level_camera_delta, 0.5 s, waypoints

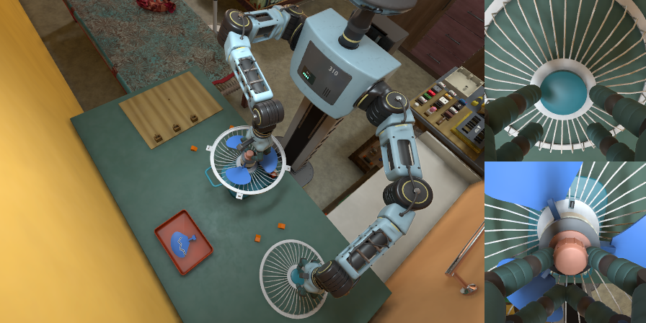R 127 725 393, 0 100 0, -63 0 78, 20, tips 18 -14 130, 19 22 131, -19 5 130, -19 -5 130. L 311 867 -7, 0 100 0, -15 0 -99, 38, tips 19 27 131, 19 -27 131, -19 -27 131, -19 27 131. Base. Camera 971, 10 89 43, 99 -11 0

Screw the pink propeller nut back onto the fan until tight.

R499502499500500500537t500481501i500518500m500521500r500479501 L500500500500500500501t500500500i500500500m500499500r500501500 B500500500
